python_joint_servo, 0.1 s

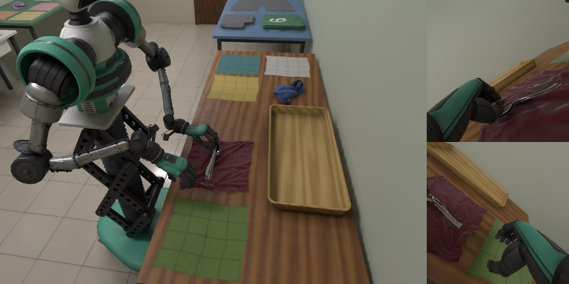R joints -29 23 -7 135 0 -61 24, 334 -203 901, 9 1 -100, 100 0 9, 50, tips 15 14 124, 21 79 125, 4 79 125, -13 80 122, -28 81 110. L joints 18 39 -81 98 115 58 -63, 395 66 822, 62 -16 -76, -76 8 -64, 0, tips 16 -42 123, 21 -56 125, 4 -57 124, -12 -62 121, -28 -55 109. Torso joints 379. Base. Camera 575 -858 1680, -14 74 -66, 99 15 -3
right.servo_j([-0.509, 0.397, -0.126, 2.356, 0.005, -1.066, 0.415])
right.gripper.move(0.050)
right.move_thumb(0.015, 0.014, 0.124)
right.move_index(0.021, 0.079, 0.125)
right.move_middle(0.004, 0.079, 0.125)
right.move_ring(-0.013, 0.080, 0.122)
right.move_little(-0.028, 0.081, 0.110)
left.servo_j([0.321, 0.686, -1.422, 1.716, 2.002, 1.013, -1.094])
left.gripper.move(0.000)
left.move_thumb(0.016, -0.042, 0.123)
left.move_index(0.021, -0.056, 0.125)
left.move_middle(0.004, -0.057, 0.124)
left.move_ring(-0.012, -0.062, 0.121)
left.move_little(-0.028, -0.055, 0.109)
torso.move(0.379)
base.move(0.000, 0.000, 0.000)

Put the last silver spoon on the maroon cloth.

right.move_index(0.021, 0.078, 0.125)
right.move_middle(0.004, 0.078, 0.125)
left.servo_j([0.323, 0.676, -1.429, 1.694, 1.993, 1.016, -1.088])
left.move_thumb(0.018, -0.053, 0.119)
left.move_index(0.021, -0.049, 0.122)
left.move_middle(0.004, -0.054, 0.123)
